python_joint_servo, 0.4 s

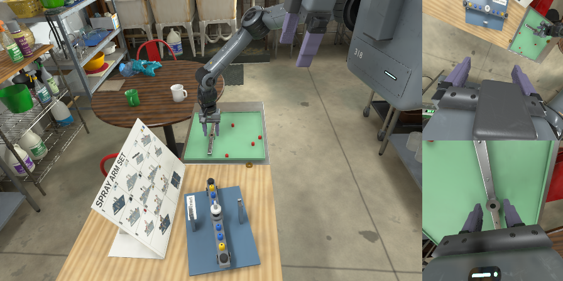R joints 67 50 -111 64 -50 2 -150, 476 -454 895, 0 1 -100, 98 -21 0, 47. L joints 150 25 -97 126 -62 43 -155, 306 25 1454, 15 -13 -98, 1 -99 13, 94. Torso joints 625. Base. Camera 538 587 1687, -4 -78 -63, -99 12 -8
right.servo_j([1.176, 0.866, -1.931, 1.125, -0.864, 0.041, -2.611])
right.gripper.move(0.047)
left.servo_j([2.614, 0.435, -1.693, 2.207, -1.086, 0.752, -2.707])
left.gripper.move(0.094)
torso.move(0.625)
base.move(0.000, 0.000, 0.000)

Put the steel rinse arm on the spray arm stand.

right.servo_j([1.136, 0.827, -1.936, 1.058, -0.827, 0.058, -2.622])
